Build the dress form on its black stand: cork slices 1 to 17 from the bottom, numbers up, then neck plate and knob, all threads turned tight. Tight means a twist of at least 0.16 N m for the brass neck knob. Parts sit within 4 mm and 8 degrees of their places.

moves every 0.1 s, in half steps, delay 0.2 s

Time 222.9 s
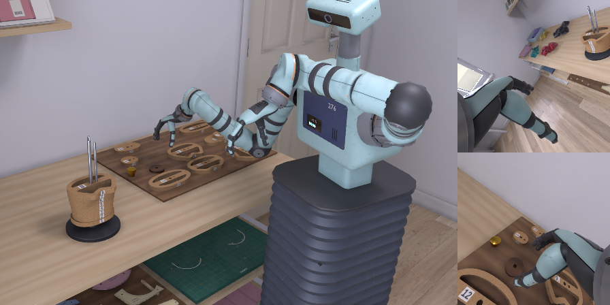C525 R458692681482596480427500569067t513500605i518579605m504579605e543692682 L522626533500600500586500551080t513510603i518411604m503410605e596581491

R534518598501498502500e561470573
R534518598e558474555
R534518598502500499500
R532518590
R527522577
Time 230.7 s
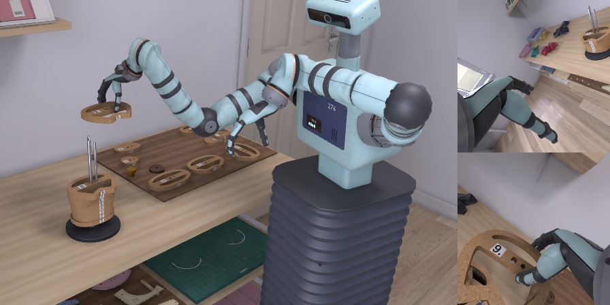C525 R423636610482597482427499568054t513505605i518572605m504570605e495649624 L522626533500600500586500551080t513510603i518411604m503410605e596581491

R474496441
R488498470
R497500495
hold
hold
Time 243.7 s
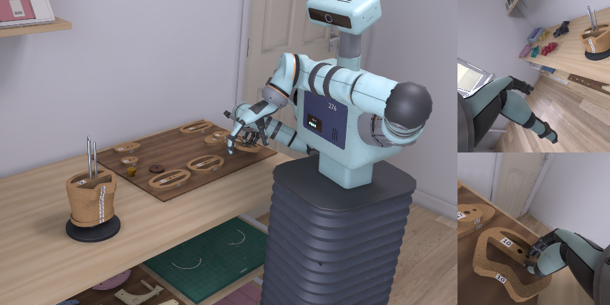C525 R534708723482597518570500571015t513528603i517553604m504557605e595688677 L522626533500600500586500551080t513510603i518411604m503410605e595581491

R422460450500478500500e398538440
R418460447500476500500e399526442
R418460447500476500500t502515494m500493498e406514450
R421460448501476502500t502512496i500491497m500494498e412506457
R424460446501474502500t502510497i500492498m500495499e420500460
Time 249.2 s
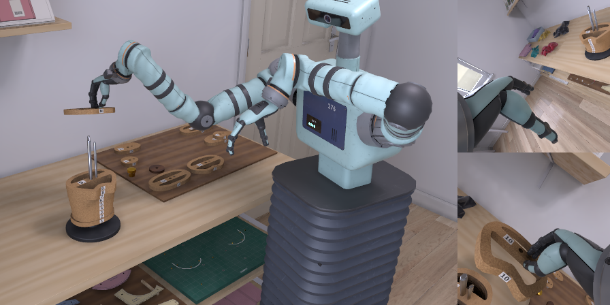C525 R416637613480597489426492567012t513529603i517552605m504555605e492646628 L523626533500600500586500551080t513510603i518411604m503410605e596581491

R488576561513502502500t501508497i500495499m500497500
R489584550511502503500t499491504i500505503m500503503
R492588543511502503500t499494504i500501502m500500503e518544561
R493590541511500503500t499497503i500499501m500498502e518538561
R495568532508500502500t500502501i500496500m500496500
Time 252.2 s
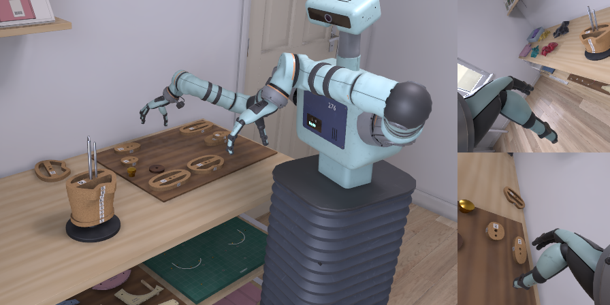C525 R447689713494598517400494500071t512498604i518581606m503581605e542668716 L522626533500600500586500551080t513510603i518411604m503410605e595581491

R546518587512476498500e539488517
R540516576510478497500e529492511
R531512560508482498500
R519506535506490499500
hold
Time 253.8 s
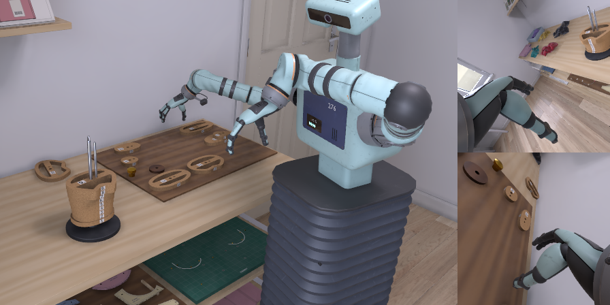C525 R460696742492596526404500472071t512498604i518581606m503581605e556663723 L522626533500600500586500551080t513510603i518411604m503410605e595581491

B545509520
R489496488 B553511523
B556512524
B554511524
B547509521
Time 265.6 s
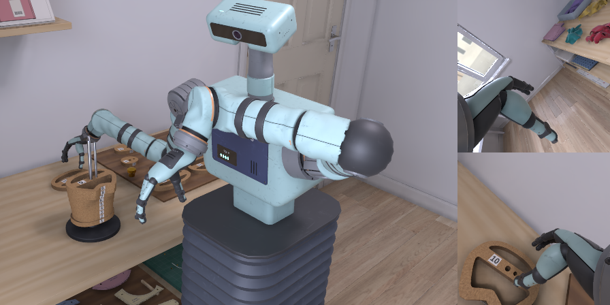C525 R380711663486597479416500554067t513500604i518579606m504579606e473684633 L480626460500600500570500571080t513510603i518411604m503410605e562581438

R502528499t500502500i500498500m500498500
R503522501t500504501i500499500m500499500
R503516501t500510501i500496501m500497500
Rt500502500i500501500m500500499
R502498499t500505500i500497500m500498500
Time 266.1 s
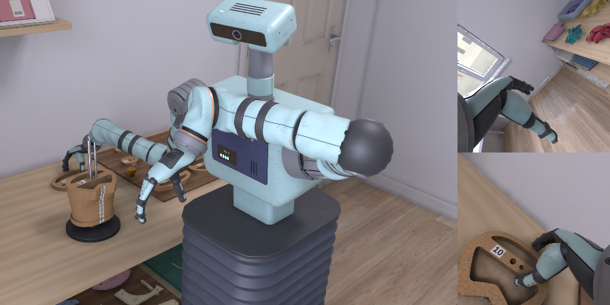C525 R380720663486597478416500554064t513501604i518578606m504578606e473686631 L480626460500600500570500571080t513510603i518411604m503410605e562581438

Rt500509500i500494500m500497500
Rt501517499i500488500m500494500
Rt501518498i500487500m500494500
Rt501519497i499486499m500493499
Rt501519497i499485499m500492499
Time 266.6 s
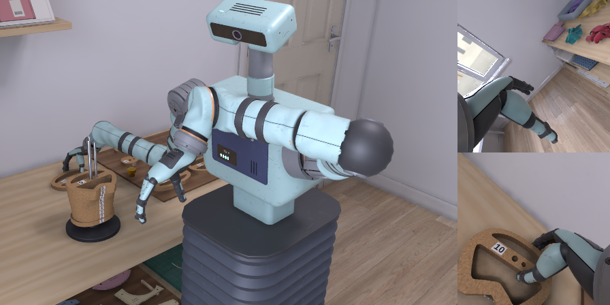C525 R380721663486597479416500554055t513508605i518576606m504575605e473686631 L480626460500600500570500571080t513510603i518411604m503410605e562581438

hold
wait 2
R503478501
R503458501
R503446501
R502444499
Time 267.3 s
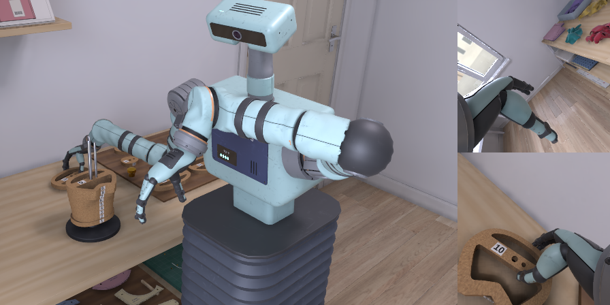C525 R380719663486597479416500554054t513508605i517575605m503573605e473686631 L480626460500600500570500571080t513510603i518411604m503410605e562581438

R502448499
R502454499
R503472501
R503488501
hold
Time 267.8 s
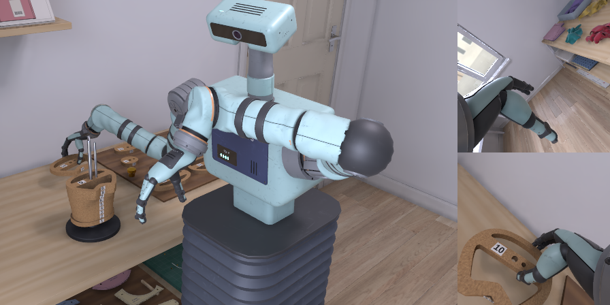C525 R380706663486597479416500554054t513508605i517575605m503573605e473683635 L480626460500600500570500571080t513510603i518411604m503410605e562581438

hold
B499500500
B492501496
B479502490
B464504484
B452505480
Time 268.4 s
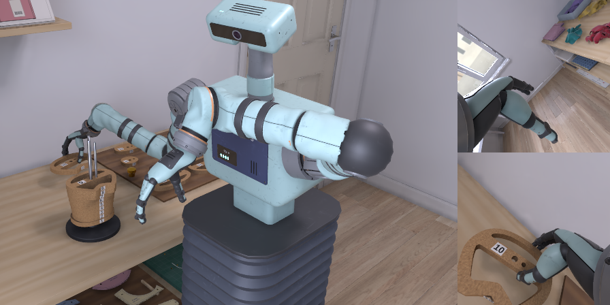C525 R381706664486597479416500554054t513508605i517575605m503573605e474683636 L480626460500600500570500571080t513510603i518411604m503410605e562581439

B445506477
B443506475
B446506476
B453505479
B464504484
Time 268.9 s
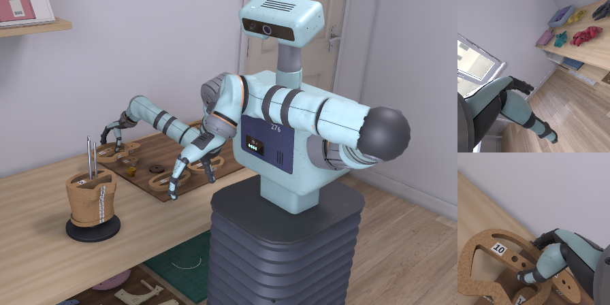C525 R412706693484597479420500561054t513508605i517575605m503573605e501683657 L495625482500600499576501565080t513510603i518411604m503410605e574581453

B478503490
B490501495
B489498495
B477495490
B463493483
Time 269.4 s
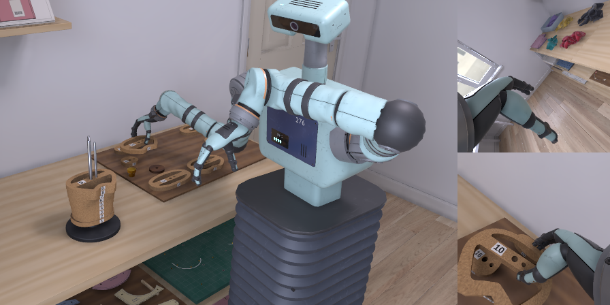C525 R432705710483597480424500565054t513508605i517575605m503573605e519683669 L504626495500600500579501561080t513510603i518411604m503410605e581581462

B452492478
B444491476
B443491475
B448492476
B457493480
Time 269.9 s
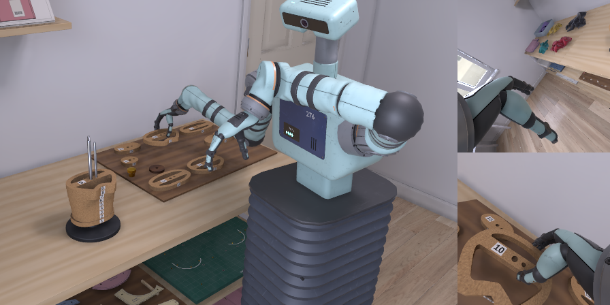C525 R455706734482597482428500570054t513508605i517575605m503573605e540683688 L513625515500600499583501556080t513510603i518411604m503410605e588580477

B469495486
B483497492
hold
hold
hold
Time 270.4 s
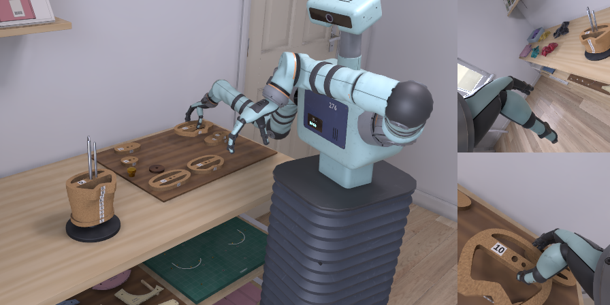C525 R480706756481597483433500574054t513508605i517575605m503573605e561683705 L523626534500600500586501550080t513510603i518411604m503410605e595581491

hold
hold
hold
hold
hold
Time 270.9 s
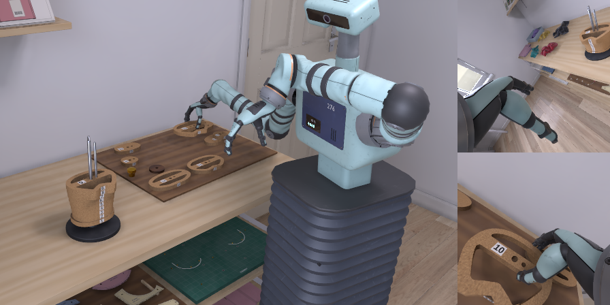C525 R479706756481597483433500574054t513508605i517575605m503573605e561683705 L522626533500600500586500550080t513510603i518411604m503410605e595581491

hold
R493482474
R483468450
R476460429
R471454415500498500500
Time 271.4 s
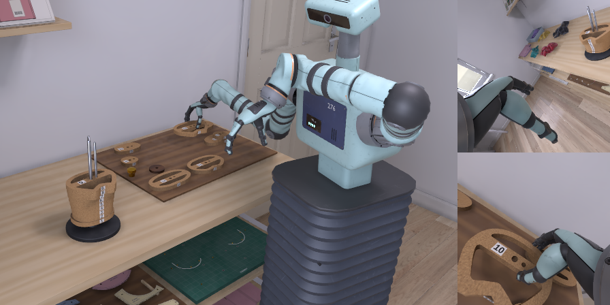C525 R478705754481597483433500574054t513508605i517575605m503573605e560683704 L522626534500600500586500550080t513510603i518411604m503410605e595581491

R468450410
R467450411
R467450411
R468450410498498501500
R468448410e440506467
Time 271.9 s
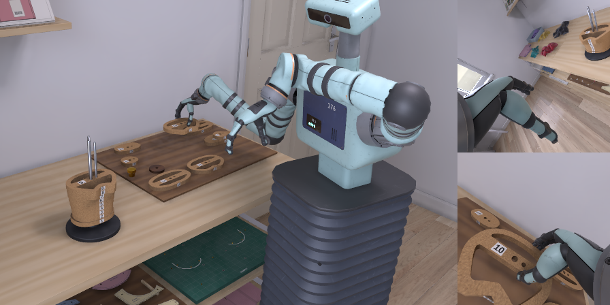C525 R470693732481597484432499574054t513508605i517575605m503573605e555686699 L522626534500600500586500550080t513510603i518411604m503410605e595581491

R468448413
R468450413499498498500
R468450410
R468450410498498501500
R468450413
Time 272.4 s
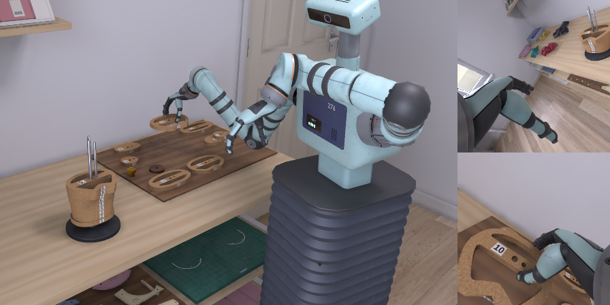C525 R460680707481597483432499573054t513508605i517575605m503573605e538688689 L522626534500600500586500550080t513510603i518411604m503410605e595581491

R468450413
R468450410499498498500
R468450410
R468450410500498500500
R469450412e452464414
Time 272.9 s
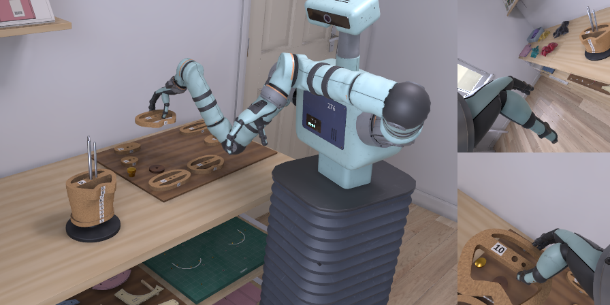C525 R451667683482597482431500572054t513508605i517575605m503573605e518684669 L522626534500600500586500550080t513510603i518411604m503410605e595581491

R468450413e459458406
R468452413e466454407
R469450412500498500500
R469450412
R468452413
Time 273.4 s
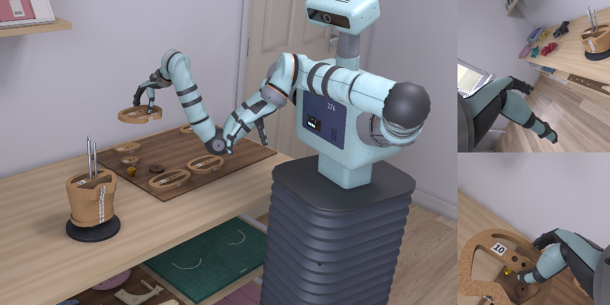C525 R441654658482597482430500572054t513508605i517575605m503573605e505673644 L522626533500600500586500550080t513510603i518411604m503410605e595581491

R468454413499498503500
R468456410
R467462408e481452470
R466466407t502520497m500494499e481450474
R465474408e484450475
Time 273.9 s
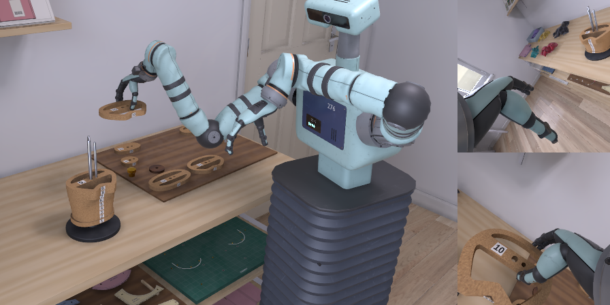C525 R432642633482597483429500571054t513508605i517575605m503573605e499660629 L522626533500600500586500550080t513510603i518411604m503410605e595581491

R464480406e485448477
R465486405498498501500e484444479
R466490409e486440483
R471494423e488444486
R480496443
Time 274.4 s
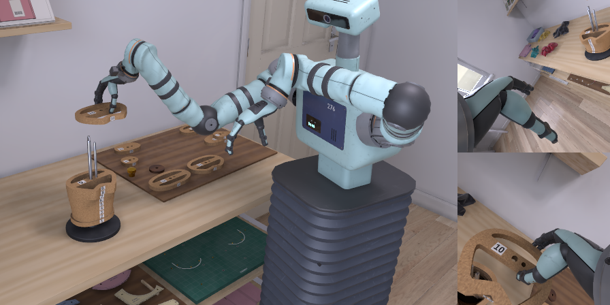C525 R422636607482597483429499571054t513508604i517575605m503573605e495645622 L522626533500600500586500550080t513510603i518411604m503410605e595581491

R491498471
R496498493
hold
hold
hold
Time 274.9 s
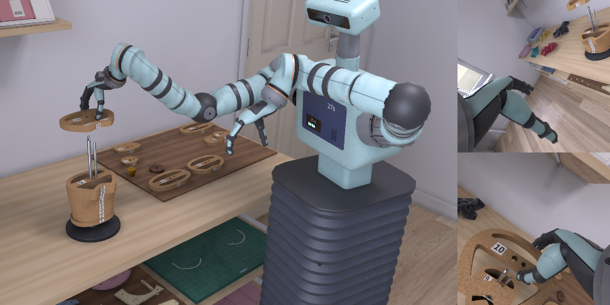C525 R416635593482597483429499570054t513508604i517575605m503573605e493635619 L522626533500600500586500550080t513510603i518411604m503410605e595581491

hold
R504498503
hold
hold
hold
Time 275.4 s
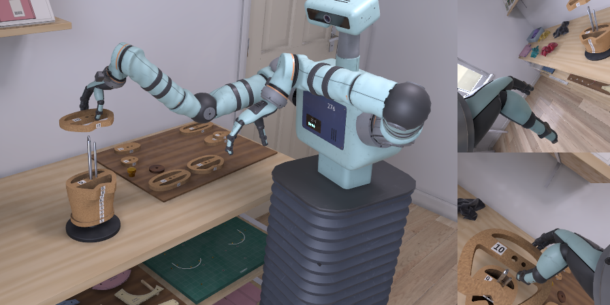C525 R416635593482597482429499570054t513508604i517575605m503573605e493636619 L522626533500600500586500550080t513510603i518411604m503410605e595581491

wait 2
R505518504498500501500
R506538506498498501500
R503542505498498501500
R503536505498498501500
R502526503
R504516503
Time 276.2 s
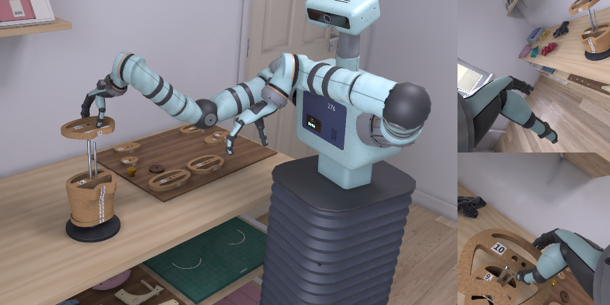C525 R417642594481596481428500570054t513508604i517575605m503573605e494642620 L522626533500600500586500550080t513510603i518411604m503410605e595581491

R504514503
R504514503
R504512503t500520498
R503508501
R501504502
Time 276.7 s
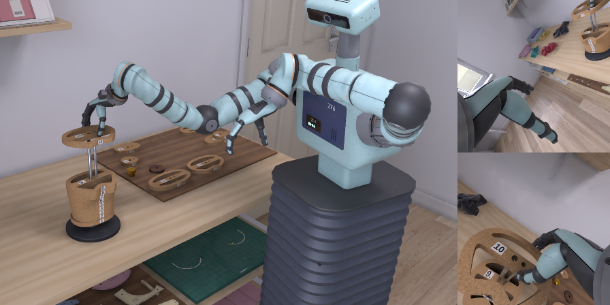C525 R417649594481596481428500569054t514508604i517575605m503573605e495646622 L522626533500600500586500550080t513510603i518411604m503410605e595581491

R501502502
R501504502
R501506502
hold
hold
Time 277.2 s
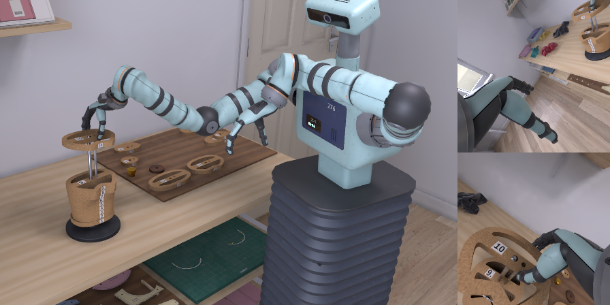C525 R417651594481596481428500569054t513507605i517574605m503573605e495648622 L522626533500600500586500550080t513510603i518411604m503410605e595581491

hold
hold
R503506501
R503520501502500499500
R503538501e499516514
R501554502
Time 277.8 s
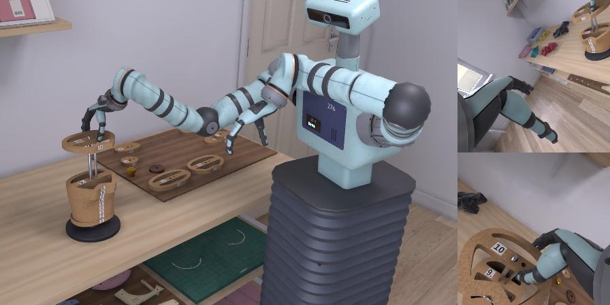C525 R416652594481596481428500569054t513507605i517574605m503573605e496648623 L522626533500600500586500550080t513510603i518411604m503410605e595581491

R502572503
R502580503
R502574503
R504558503
R502538503
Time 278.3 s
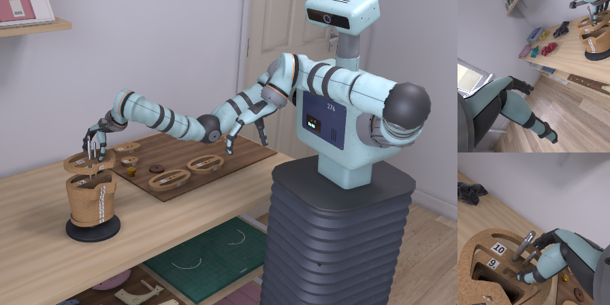C525 R416670594482597482428500569054t512507605i517574605m503573605e498656627 L522626533500600500586500550080t513510603i518411604m503410605e595581491

R501522502t500516499i500490500m500496500
R503508501t500505500i500497500m500499500
R504502503t500499500i500501500m500501500
Rt500499500i500501500m500501500
R501498502t500498500i500502500m500502500
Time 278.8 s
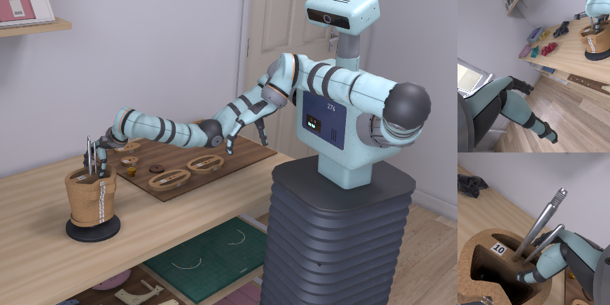C525 R416680594482597482428499569055t513507605i518575605m503573605e499660629 L522626533500600500586500550080t513510603i518411604m503410605e595581491

Rt500498500i500502500m500503500
Rt500494500i500504500m500504500
Rt500495500i500503500
R504484503i500501500
R504466503
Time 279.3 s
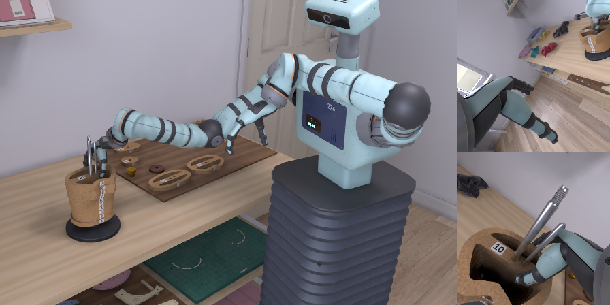C525 R416680594482597482428500569062t513503605i518578605m503577605e499661629 L522626533500600500586500550080t513510603i518411604m503410605e595581491

R514464513
R532472533e512524514
R552482551e526546522
R566488569e540560523
R572494579e548562524
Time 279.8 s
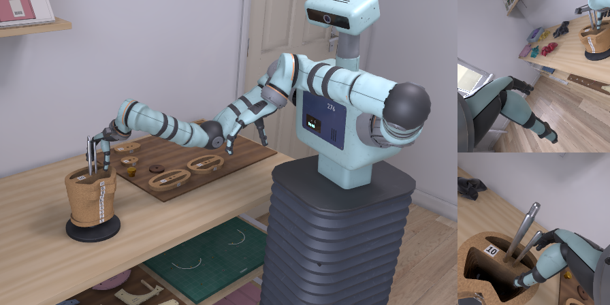C525 R420674597482596481428500569067t513499605i518579605m503578605e501663630 L522626533500600500586500550080t513510603i518411604m503410605e595581491

R572498581e549558526
R571504582
R567512584
R564518586
R560524588e552542549
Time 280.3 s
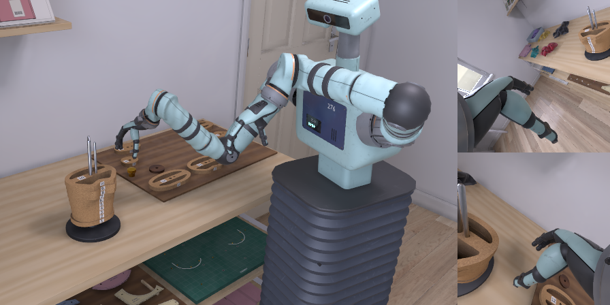C525 R438673618481596481428500569067t513499605i518579605m503578605e514679637 L522626533500600500586500550080t513510603i518411604m503410605e595581491

R560528588e553540558
R560530588e557536557
R558530587e560532558
R558528587501498497500e563526563
R559528586e568520572
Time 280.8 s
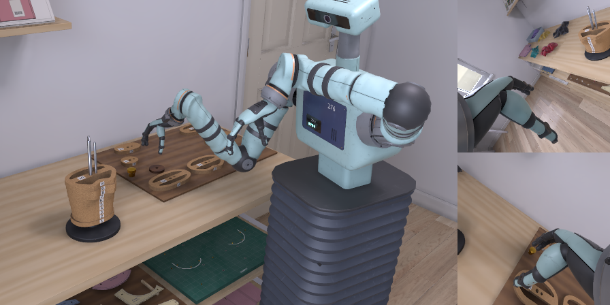C525 R454680641481596481428500569067t513499605i518579605m503578605e530691650 L522626533500600500586500550080t513510603i518411604m503410605e595581491

R559528586e571510603
R558530587e574498626
R557530585500500500500e583488616
R558528584e594480594
R558528584
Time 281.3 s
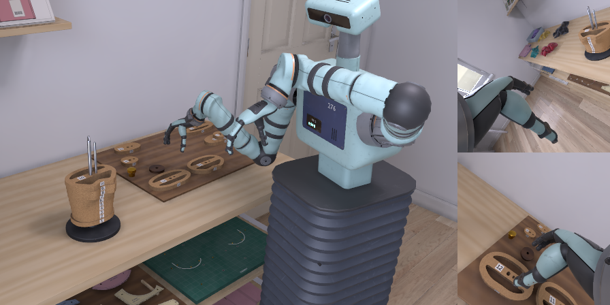C525 R470689665482597481427500568067t513499605i518579605m503578605e549695676 L522626533500600500586500550080t513510603i518411604m503410605e595581491

R558528584
R558528584
R553528578
R546528566500498500500
R535528551
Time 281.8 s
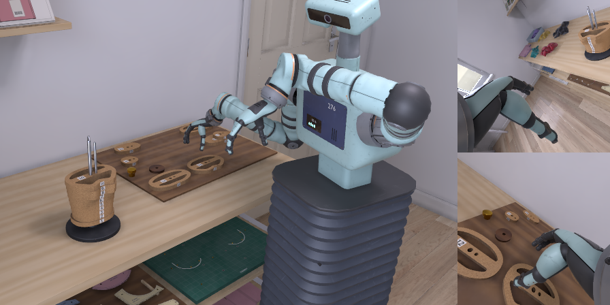C525 R486698688482597481427500568067t513499605i518579605m503578605e577686697 L522626533500600500586500550080t513510603i518411604m503410605e595581491

R526526538
R521526530
R518528524
R514520517
R507506508
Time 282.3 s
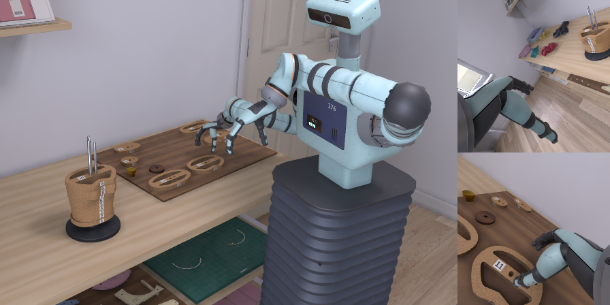C525 R494706701482597481426500568067t513499605i518579605m503578605e593678700 L522626533500600500586500550080t513510603i518411604m503410605e595581491

hold
hold
hold
hold
hold
hold
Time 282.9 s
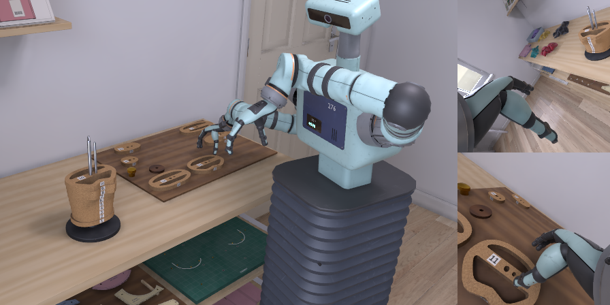C525 R496709703482597481426500568067t513499605i518579605m503578605e595677700 L522626533500600500586500550080t513510603i518411604m503410605e595581491

R502498499
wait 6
R503516498500502500500e503502496
R504536495500504500500e504500495
R503536498500504500500e505496502
R503526501t500502500i500497500m500498501e503494505 L503496501
R503520501i500498500m500498500e501498502
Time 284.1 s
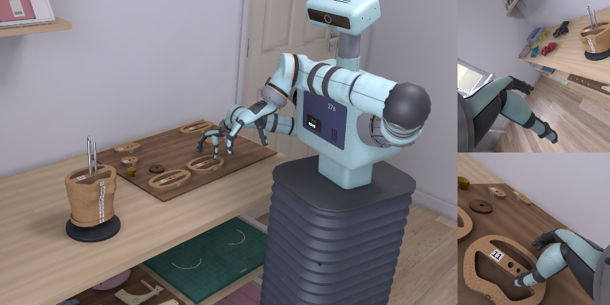C525 R496714703482597481428500569067t513499605i518579605m503578605e595678699 L522626533500600500586500550080t513510603i518411604m503410605e595581491

R502516499t500509501i500494501m500496500e501502497
Rt500501500i500499500m500499500
R503500501t500507500i500495500m500498500
Rt500512500i500491500m500496500
Rt501519499i500487500m500493500
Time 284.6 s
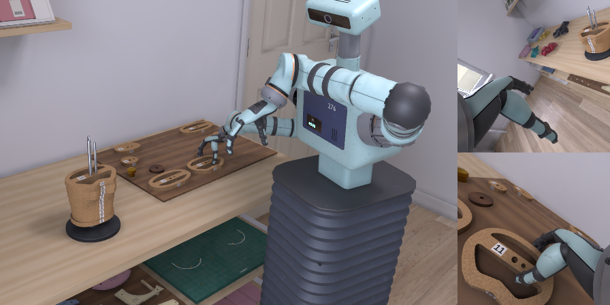C525 R496719703482597481428500569060t513504605i518576606m503576605e596677699 L522626533500600500586500550080t513510603i518411604m503410605e595581491

hold
Rt501518498i499485499m500493499
hold
hold
Rt502519498
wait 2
R500472500
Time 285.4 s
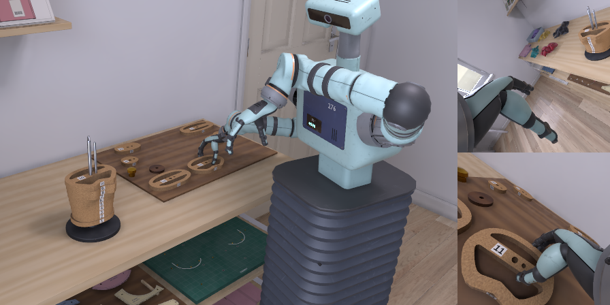C525 R496719703482597481428500569054t512506605i518573606m503573605e596677699 L522626533500600500586500550080t513510603i518411604m503410605e595581491

R500446500
R496434497
R488432491
R465436474
R441442460
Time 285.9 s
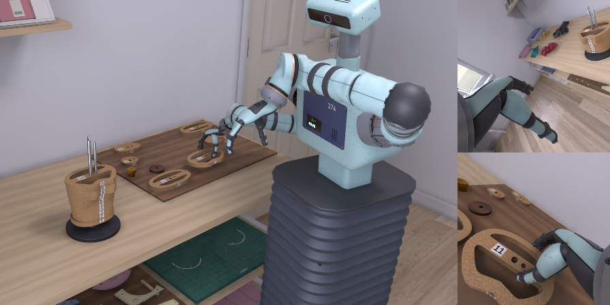C525 R496710703482597481428500569054t513506605i517573606m503573605e595676702 L522626533500600500586500550080t513510603i518411604m503410605e595581491

R432444451
R431442447e385528500
R436442442
R441440439
R446438436
